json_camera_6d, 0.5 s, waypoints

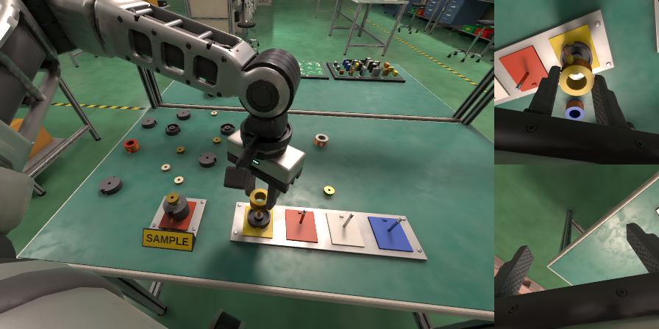R 469 127 41, 0 71 71, -82 -41 41, 110. L 25 57 374, -1 71 70, -78 -44 45, 37. Base. Head 24 45. Camera 400, 0 -71 -70
{"right": {"position": [0.469, 0.127, 0.041], "rotation": [-0.579, 0.573, -0.580, -0.816, -0.411, 0.408], "gripper": 0.110}, "left": {"position": [0.025, 0.057, 0.374], "rotation": [-0.630, 0.543, -0.556, -0.777, -0.445, 0.446], "gripper": 0.037}, "base": [0.000, 0.000, 0.000], "head": [0.417, 0.779]}

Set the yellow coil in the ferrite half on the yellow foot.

{"right": {"position": [0.469, 0.127, 0.040], "rotation": [-0.571, 0.578, -0.583, -0.821, -0.406, 0.401], "gripper": 0.110}, "left": {"position": [0.025, 0.060, 0.377], "rotation": [-0.632, 0.545, -0.551, -0.775, -0.443, 0.450], "gripper": 0.035}, "base": [0.000, 0.000, 0.000], "head": [0.415, 0.778]}
